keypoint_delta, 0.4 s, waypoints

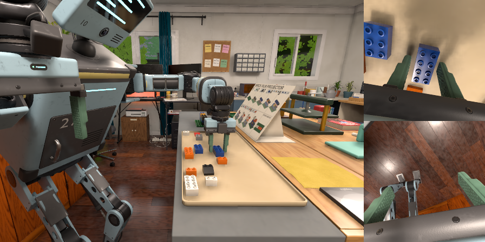R -203 95 243, 0 100 1, -41 0 -91, 110. L 144 271 645, 0 100 1, 100 0 6, 45. Base. Camera 1097, 0 24 97, 100 -1 0

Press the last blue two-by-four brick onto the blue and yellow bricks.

R500500500 L500500500455499497545500503
